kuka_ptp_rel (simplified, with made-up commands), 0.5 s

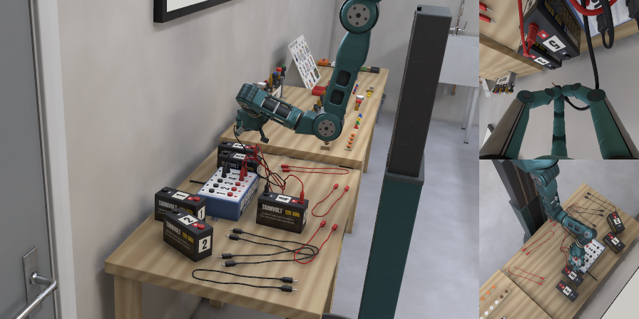R joints -1 2 107 -50 -112 -22, 446 -151 219, 52 -55 -65, 84 46 28, 6, tips 0 -6 150, 11 7 151, -13 7 150. Torso joints 843. Base. Camera -56 1632 888, 25 -89 -39, -95 -30 6

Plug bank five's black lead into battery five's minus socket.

PTP_REL {A1 6.61, A2 11.67, A3 -13.22, A4 18.23, A5 0.15, A6 31.67}
GRIP(0.0)
SET_thumb({thumb_x 0.0, thumb_y 9.0, thumb_z -5.0})
SET_index({index_x 4.0, index_y -5.0, index_z 2.0})
SET_middle({middle_x -4.0, middle_y -5.0, middle_z 3.0})
